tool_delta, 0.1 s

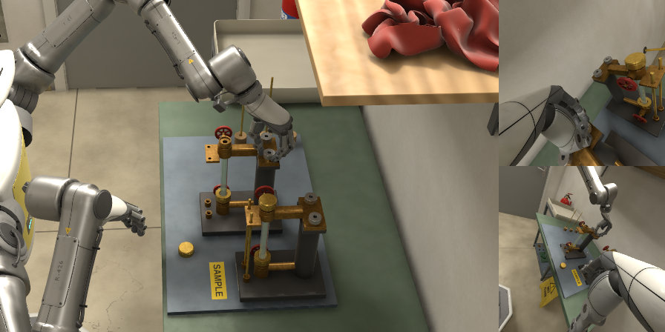R -219 1175 1027, 0 100 0, 70 0 71, 104, tips 9 -10 133, 25 112 135, 7 113 135, -11 113 131. L 109 1218 1349, -1 100 1, -95 -1 31, 19, tips 15 -32 134, 26 -66 135, 7 -67 135, -11 -46 61. Base. Camera 1472, 3 68 73, 100 -5 0

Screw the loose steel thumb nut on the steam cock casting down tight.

R500500500500500500500t500500500i500500500 L498500500501501549485t500488497i498508498m500506498r500500499 B500500500
